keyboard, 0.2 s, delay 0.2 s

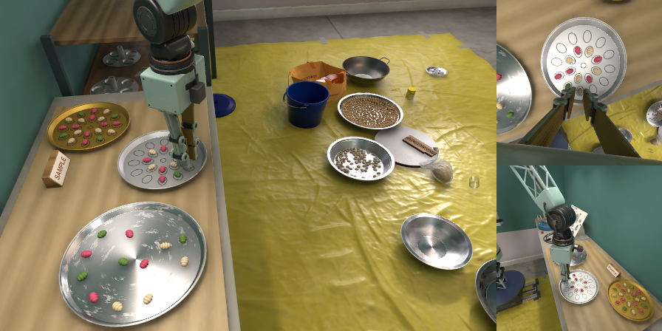R -150 597 684, 0 100 0, 39 0 92, 22. Camera 658, 0 68 73, 100 0 0

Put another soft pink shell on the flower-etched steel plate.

> a4 r6 s22 e7
